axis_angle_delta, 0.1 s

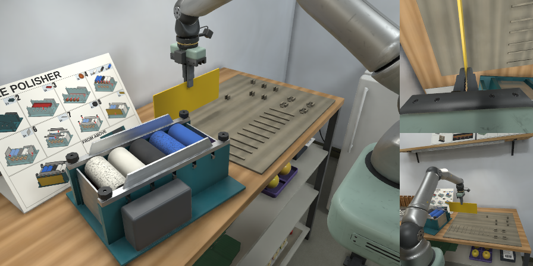R 687 -42 986, 0 0 -100, -100 6 0, 4. Base. Camera 34 734 1408, 53 -67 -52, -79 -62 0

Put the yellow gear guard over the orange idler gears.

position: -0.4 4.5 2.0; rotation: 0.00 0.00 -1.00 1.0; gripper: 0.0
base: 0.0 0.0 0.0
